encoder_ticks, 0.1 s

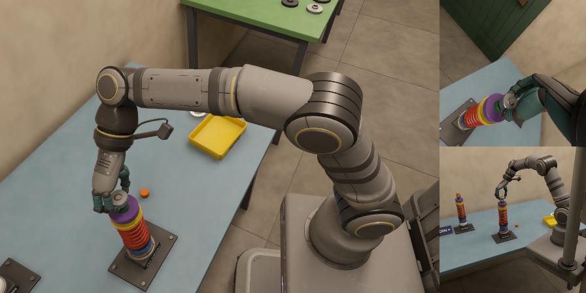R joints -5 26 -19 82 47 76 -99, 521 36 310, 0 0 -100, 28 96 0, 26, tips 14 18 105, 20 58 106, 5 57 105. Torso joints 534. Base. Camera 320 298 852, 4 -60 -80, -99 -11 4
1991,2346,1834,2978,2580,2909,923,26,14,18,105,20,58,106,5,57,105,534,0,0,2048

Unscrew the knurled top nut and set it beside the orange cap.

2003,2369,1844,2940,2572,2956,888,11,13,31,102,19,50,104,5,49,103,534,0,0,2048
